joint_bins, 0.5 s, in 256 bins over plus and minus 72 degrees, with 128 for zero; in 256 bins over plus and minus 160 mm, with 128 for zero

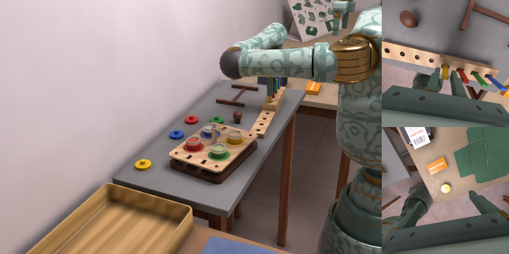R joints 149 79 -125 117 146 -123 70, 382 -400 224, 0 -1 -100, 14 -99 1, 110. L joints 91 23 -88 109 120 -112 142, 420 54 92, 1 0 -100, 35 -94 0, 26. Torso joints 310. Base. Camera -338 1256 705, 62 -63 -47, -73 -68 -5

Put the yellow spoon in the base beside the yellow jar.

128 128 128 128 128 128 128 255 129 128 128 128 129 128 128 16 128 128 128 128
